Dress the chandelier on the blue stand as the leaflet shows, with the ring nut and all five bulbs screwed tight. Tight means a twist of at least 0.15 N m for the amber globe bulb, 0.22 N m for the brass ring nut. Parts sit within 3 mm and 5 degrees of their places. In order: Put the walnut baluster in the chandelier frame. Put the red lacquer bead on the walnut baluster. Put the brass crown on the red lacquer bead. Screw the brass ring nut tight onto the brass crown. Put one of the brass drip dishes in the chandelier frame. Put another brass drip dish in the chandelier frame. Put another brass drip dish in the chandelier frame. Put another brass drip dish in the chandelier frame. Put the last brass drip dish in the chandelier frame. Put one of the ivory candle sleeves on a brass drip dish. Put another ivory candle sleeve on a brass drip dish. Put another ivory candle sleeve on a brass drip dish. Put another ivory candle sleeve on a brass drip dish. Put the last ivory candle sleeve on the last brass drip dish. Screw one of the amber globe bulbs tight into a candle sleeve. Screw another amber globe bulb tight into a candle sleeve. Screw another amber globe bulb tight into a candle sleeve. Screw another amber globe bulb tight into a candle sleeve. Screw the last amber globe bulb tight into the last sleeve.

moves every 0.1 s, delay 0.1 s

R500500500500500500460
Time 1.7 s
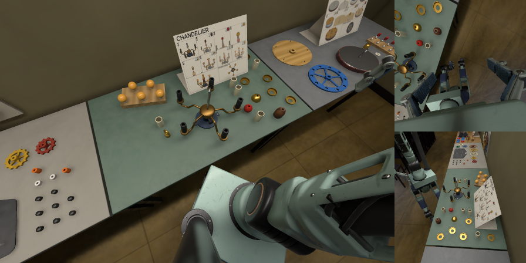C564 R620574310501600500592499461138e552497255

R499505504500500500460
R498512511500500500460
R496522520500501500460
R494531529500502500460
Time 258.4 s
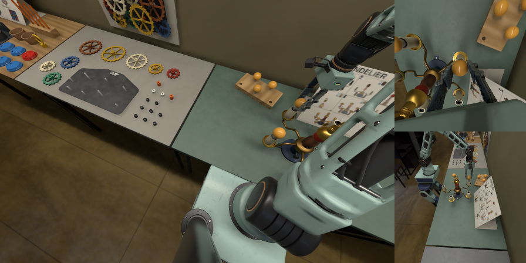C564 R608624346500600500520500598043e568508283

R501502502500554500500
R501502502500556500500
R501501503499556500500
R502501503499556500500
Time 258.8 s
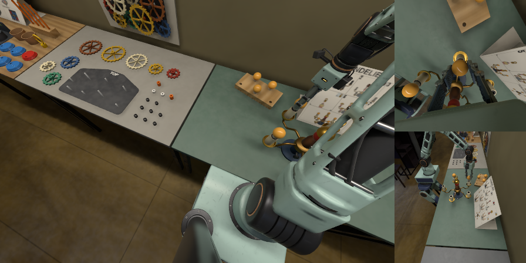C564 R608624346500600500585500552043e564508286

R502501503500555500500
R502501503500555500500
R502501503500555499500e488504510
R503501503500556499500
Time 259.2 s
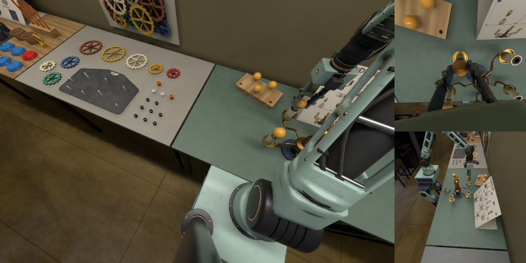C564 R608624346500600499596500473043e560509289

R503501503500555499500
R503501503500555499500
R503501503500556498500
R503501503500556498500
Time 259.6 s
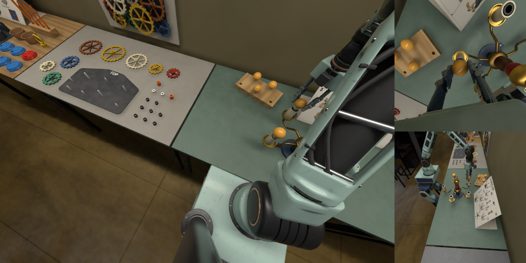C564 R608624346499600500546500411043e556510292

R504501502499556499500e486506514
R504501502499556499500
R504501502499555499500
R504501502499556499500
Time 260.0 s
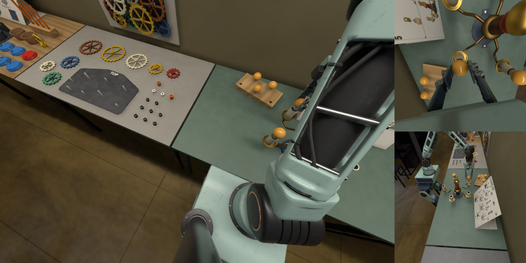C564 R608624346499600500476500403043e550512296

R504501502499555499500
R504501501499556500500
R504501501499556500500
R503501501499555500500
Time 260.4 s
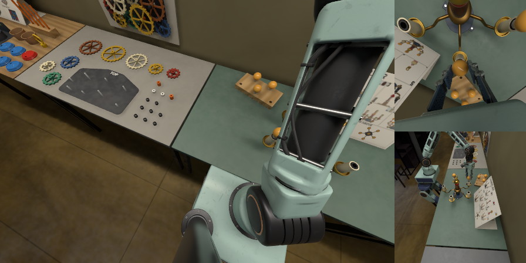C564 R608624346500600500408500461043e545515301

R503501501499556500500e485515517
R503501501500556500500
R503501501500555500500
R503501501500555499500
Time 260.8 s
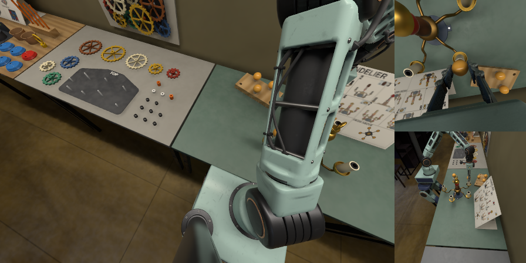C564 R608624346500600500409500542043e538520307

R503501501500552499500
R502501502500533500500
R502501502500512499500
hold
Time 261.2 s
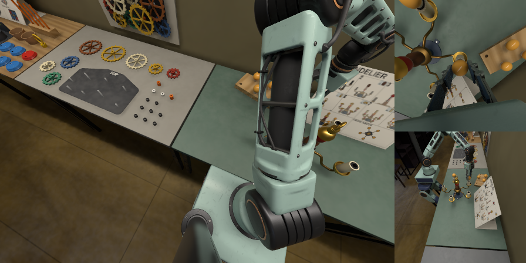C564 R608625346499600500448500585043e534525311

hold
R502501502500500500513
hold
hold
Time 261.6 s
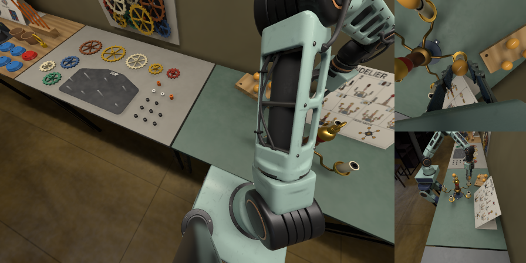C564 R608625346500600500448500586047e534525311

hold
hold
hold
R500500500500477500500
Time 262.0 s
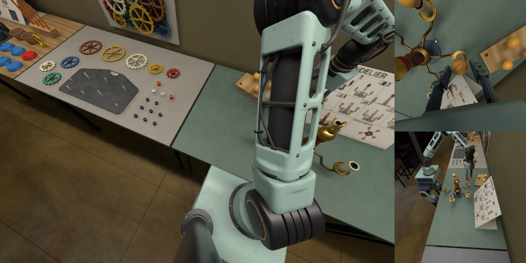C564 R608625346500600500448500586056e534525312

R500500500500454500500e509489491
R500499500500445500500
R500500500500445500500
R500500500500444500500
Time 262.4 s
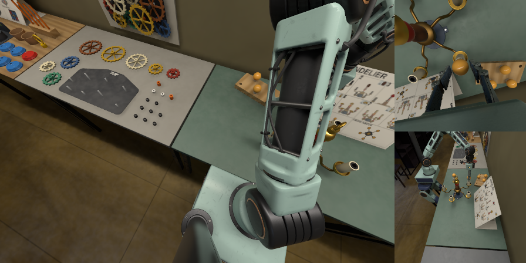C564 R608625346500600500407500537056e537522308

R500500499500445500500
R500500500501445500500
R500500500501445500500
R500499500500444500500
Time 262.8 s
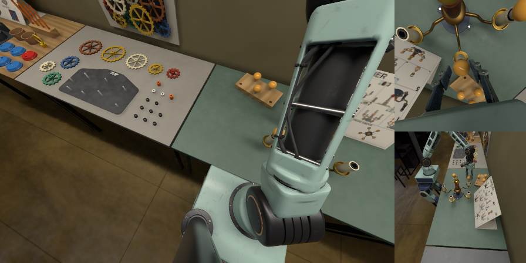C564 R609625346500600500410500455056e543516302

R500500500500445500500
R500500500500444501500e512495491
R500500500500446501500
R499500500500446500500
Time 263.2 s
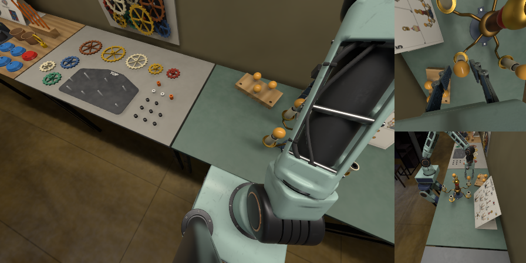C564 R608625346500600500474500404056e549513297

R500500500501445500500
R500500500500444501500
R500500500500445500500
R500500500500444500500
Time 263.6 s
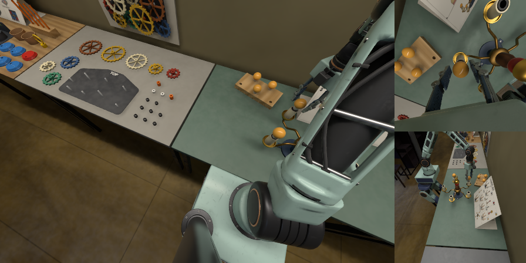C564 R608625346500600499554499416056e555511293

R500499499500445501500
R500500500500445501500
R500500500501444500500
R499500500501445500500
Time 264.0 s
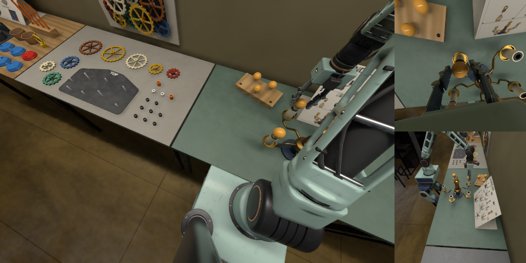C564 R608625346500600500599500484056e560509290

R500500500500446500500e507499495
R500500500500446500500
R500500500500445501500
R500500499500444501500
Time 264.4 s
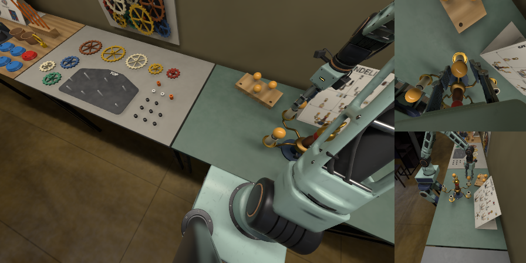C564 R608625346500600500579500562056e563509286

R500501500500444500500
R500500500501445500500
R500500500501445500500
R500500500500445500500
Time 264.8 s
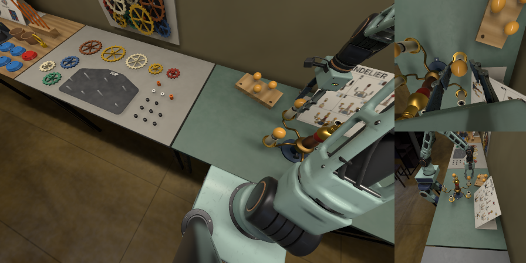C564 R609625346500600500506500600056e568508284

R500500500500448500500
R500500500500469501500e503500498
R500500500500489501500
hold
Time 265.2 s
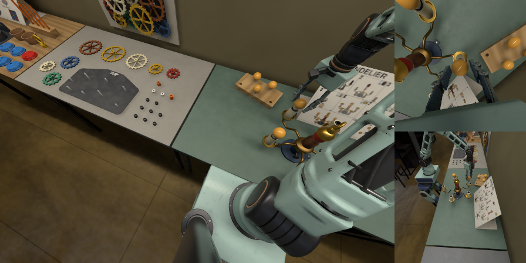C564 R608625346500600500449500586056e571509282

hold
R500500500500501500483
R500500500
hold
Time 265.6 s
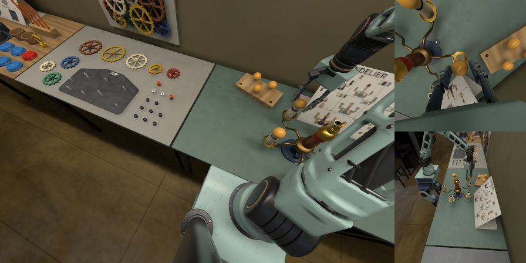C564 R608625346500600500449500586048e571509282

hold
R500500501500503500500
R500500500500523500494
R500500500500544499500
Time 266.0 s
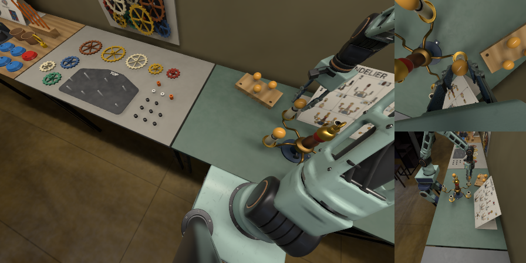C564 R608625346500600499450500587043e571509282

R500500501500553499500
R500500501500555500500
R499500501500555500500
R499500502499556499500
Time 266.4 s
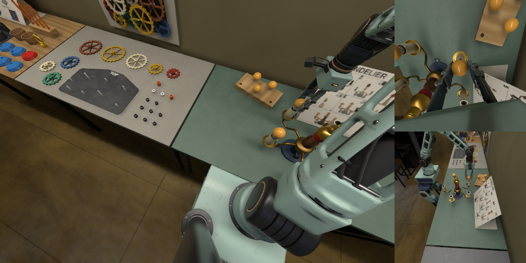C564 R608625346500600500531500595043e568508284

R500500502499556500500
R500500503500555500500
R500500503500556500500
R500500503500556500500e488503510
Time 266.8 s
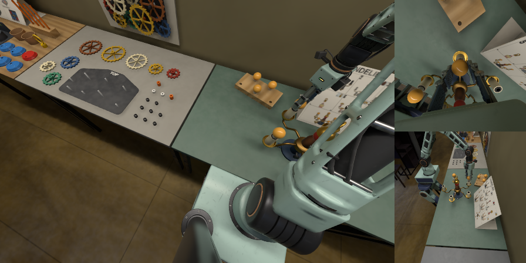C564 R608625346500600500592500540043e564508287

R501500503500556500500
R501500503500555500500
R502500503500555500500
R502500503500555499500
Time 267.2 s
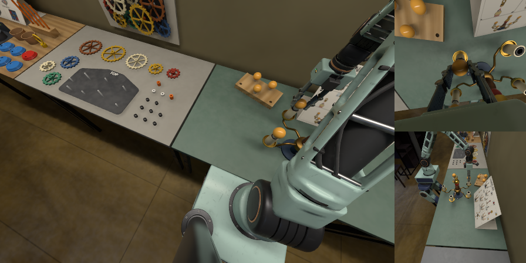C564 R608625346500600499591500458043e559509290

R502500503500555499500
R503500502500555499500
R503500502500557499500
R503500501499555499500
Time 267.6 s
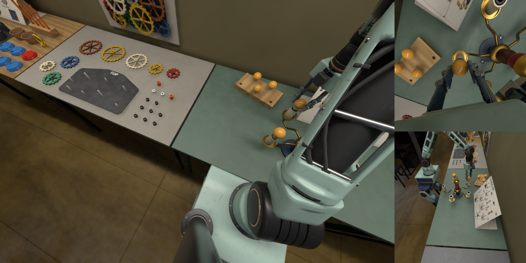C564 R608625346499600500530500405043e555510293

R503500501499555499500e485506513
R503500500499556499500
R503500500498556499500
R503500499498556499500
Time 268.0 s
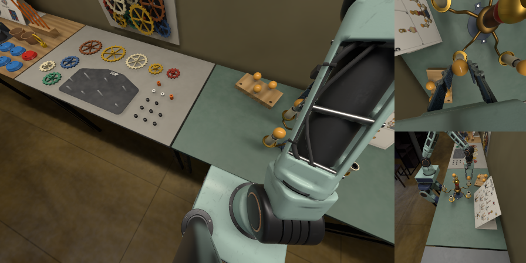C564 R607625346499600501449501414043e549512297

R503500499498556500500
R503500499499556500500
R502500498499555500500
R502500498499555500500e485514516
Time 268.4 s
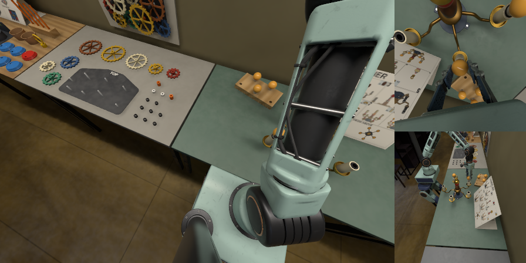C564 R608625346500600501402500480043e543516302

R501500498499555501500
R501500498499555501500
R500500498499556501500
R500500498500552500500
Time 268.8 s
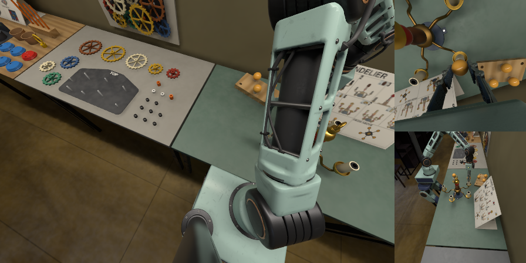C564 R608626346500600500419500559043e536522308

R500500498500533500500
hold
hold
R499500499
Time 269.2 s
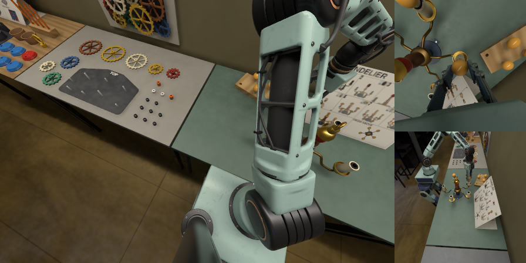C564 R608626346500600500449500586043e533525311

R499500499500500501513
hold
hold
hold
R500500500500496500500
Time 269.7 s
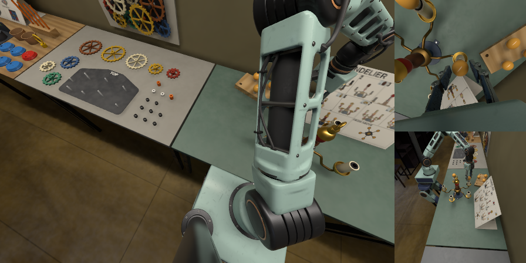C564 R608626346500600500449500586056e533525311

R500500500500477500500
R500500500500456500500e508490491
R501500500500445500500
R500500500500444500500
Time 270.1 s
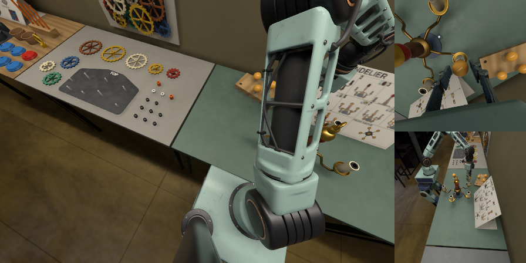C564 R608626346500600500423500564056e535523309

R500499500501444500500
R500500500501445500500
R500500500500445500500
R500500500500445500500
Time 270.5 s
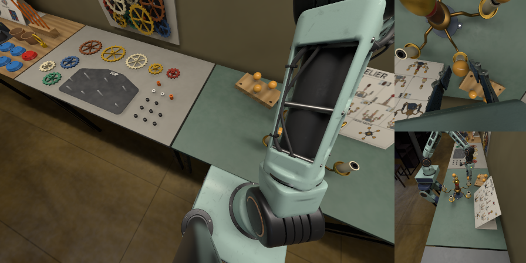C564 R608626346500600500401500485056e542517304

R500500500500445500500
R500500500500446500500
R500499501501446500500e511494491
R500499500501445501500
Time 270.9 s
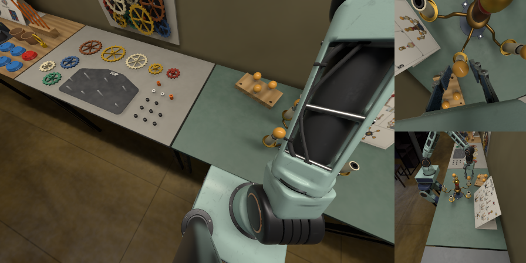C564 R608626346500600499445500417056e548513298

R500500500500445501500
R501500500500445500500
R500500500500444500500
R500500500500444500500
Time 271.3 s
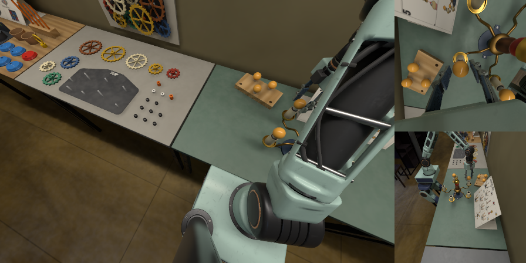C564 R608626346500600500525500403056e553511294

R500500501500444501500
R500500500500445501500
R500500500501445500500
R500500500501446500500
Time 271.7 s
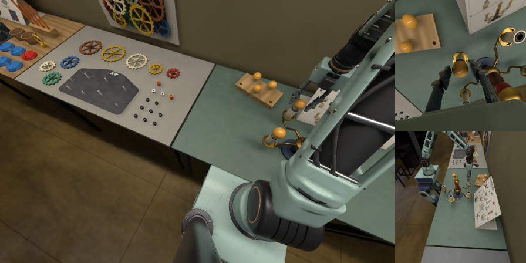C564 R608626346500600499589500454056e559510291

R500500500500445500500
R500500500500445500500e508500495
R500500500500445501500
R500500500500445501500
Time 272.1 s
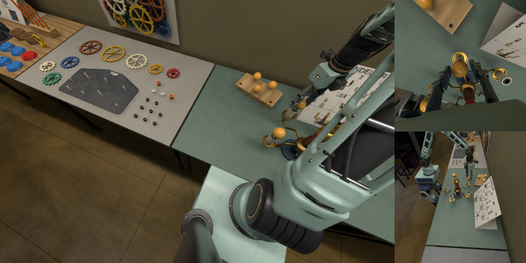C564 R608626346500600500597500525056e563509287

R501500500500445500500
R500500500501445500500
R500500500501445500500
R500500500500444500500
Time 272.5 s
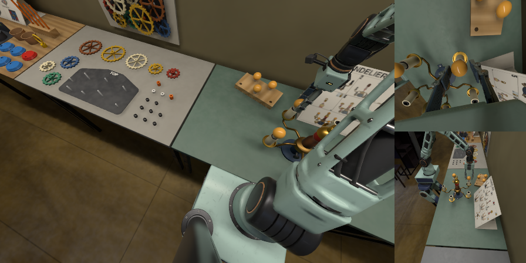C564 R608625346500600500537500593056e567509284

R500500500500446501500
R500500501500449501500
R501500500500468500500
hold
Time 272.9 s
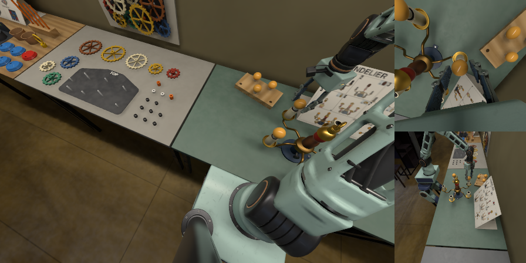C564 R608625346500600499457500590056e572509282

hold
hold
R500500500501500500483
hold
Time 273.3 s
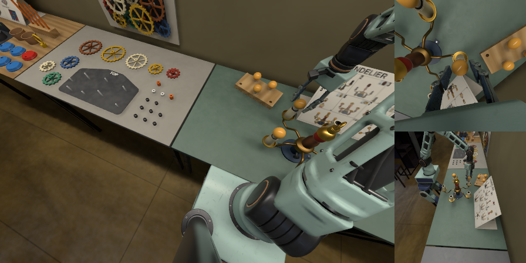C564 R609625346500600500449501586056e572509281

hold
hold
hold
hold
R499501500499513500494
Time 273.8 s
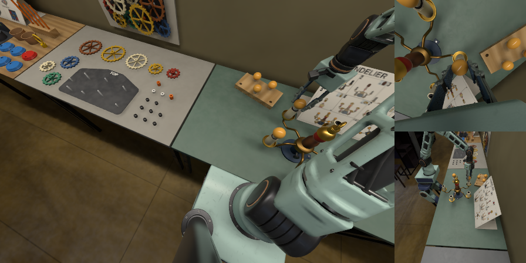C564 R609625346500600500448500586043e572509281

R499501500499535500500e492500508
R499501500499550500500
R499501501499555500500
R499501501499555500500
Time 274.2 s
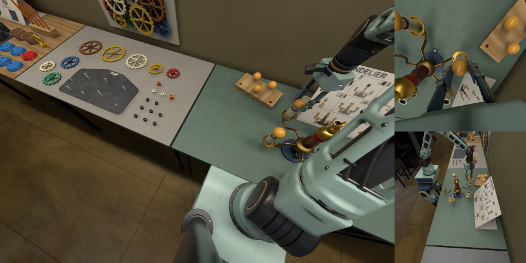C564 R609626346500600500480500598043e569509283

R499501502499555500500
R499501502499555500500
R499501503499556500500
R499501503499556500500
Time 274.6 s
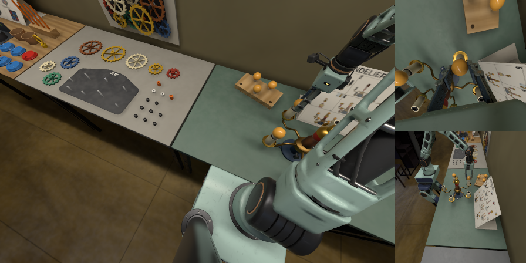C564 R609626346500600500559500581043e565508286

R500501503500556500500
R500501504500556500500e489503510
R501501504500556500500e488504511
R502501504501556500500e489503510
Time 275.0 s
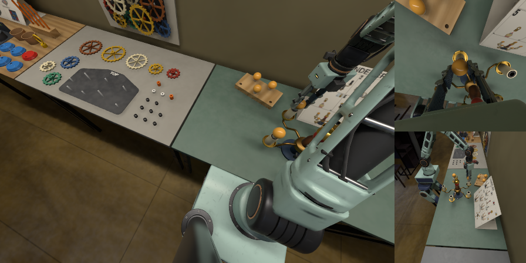C564 R608626345500600499600500500043e561509289

R502501504501556499500
R503501503500556499500
R503501503500556499500
R503501503500556499500
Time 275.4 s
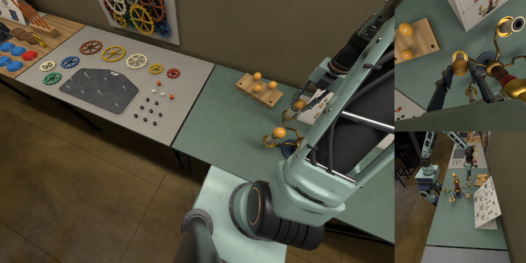C564 R608626346499600499567500425043e556510293

R504501502500556499500
R504501501500556499500
R504501501499556498500
R504501500499556499500
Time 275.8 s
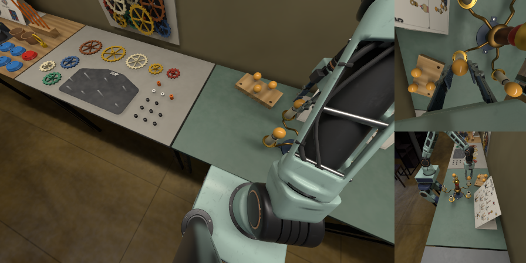C564 R607626346499600500489500401043e552512296

R504501499499556499500e485510514
R504501499499555499500e484511515
R503501498498555500500e485511515
R503501498499555500500
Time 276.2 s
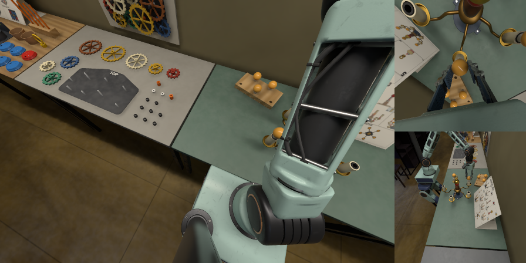C564 R608626346500600501418500442043e545515300

R502501498499557500500
R502501497498556500500
R501501497499556501500
R501501497499556501500
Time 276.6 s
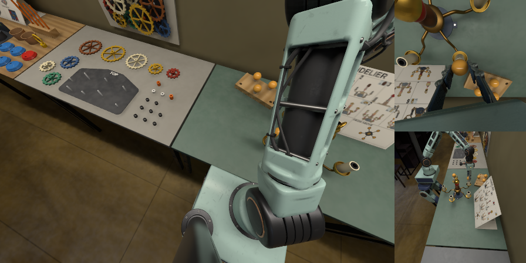C564 R608626346500600500402500521043e539519306

R500500497499556500500
R499500498499544500500e488515513
R500500499500523500500
hold
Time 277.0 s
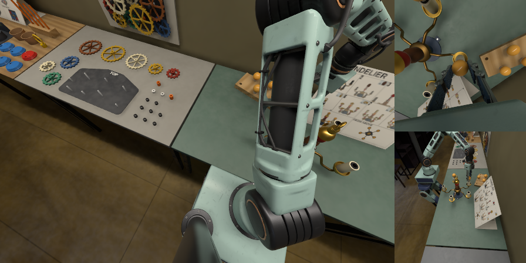C564 R608626346500600500443500582043e533525311

hold
hold
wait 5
R501500500500502500527
hold
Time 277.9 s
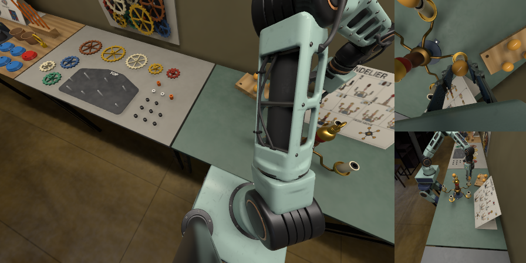C564 R608626346500600500447500585043e533526312

hold
hold
R499500500
hold
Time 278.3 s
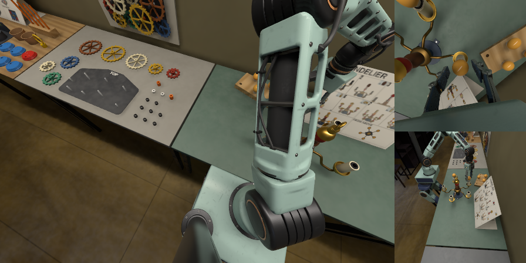C564 R608626346500600500448500586067e533526312

hold
hold
R500501500500478500500
R500501500500455500500
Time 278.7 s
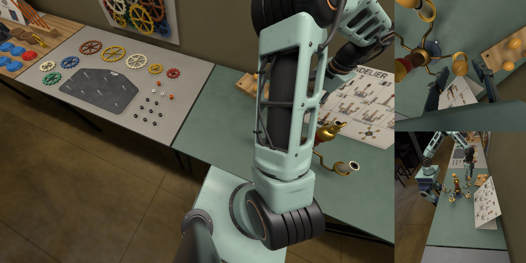C564 R608626346500600500446500584070e533526312

R500500500500447500500
R500499500500447500500
R500499500500447500500
R500500500501447500500
